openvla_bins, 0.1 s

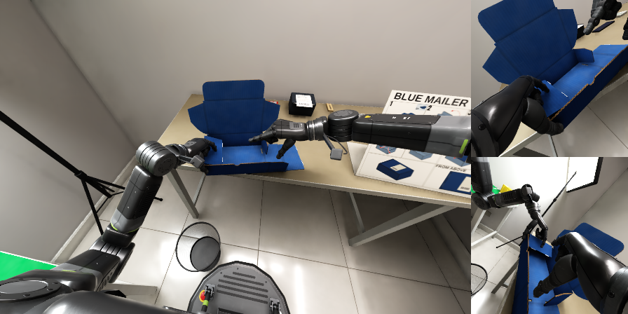R 102 -29 529, -51 47 72, -84 -46 -30, 72, tips 15 -12 123, 16 106 124, 6 44 75, -10 40 66, -22 40 59. L -94 9 588, 30 49 82, -29 87 -41, 54, tips 16 0 124, 15 -93 125, 6 -44 73, -10 -41 65, -22 -40 58. Base. Head 10 43. Camera 1310, -2 -65 -76

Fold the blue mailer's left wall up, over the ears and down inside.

120 121 134 129 136 116 191 128 128 128 128 128 128 128 128 128 128 128 128 128 128 128 128 128 128 128 128 128 137 128 128 128 128 128 128 128 128 128 128 128 128 128 128 128 128 128 128 128 128
